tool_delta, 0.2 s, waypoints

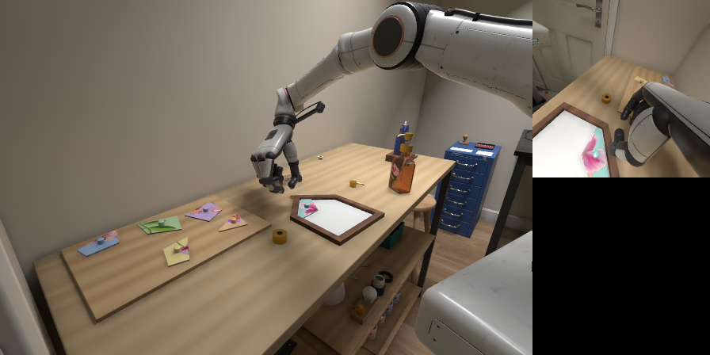R 54 318 705, 24 94 -25, -71 0 -70, 10, tips 25 44 155, 25 90 157, 9 61 105, -14 57 93, -30 55 85. Base. Camera 387, 0 36 93, 100 1 0

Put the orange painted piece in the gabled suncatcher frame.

R469554490497500507499t500500500i500500499m500500500r500500500l500500500 B500500500
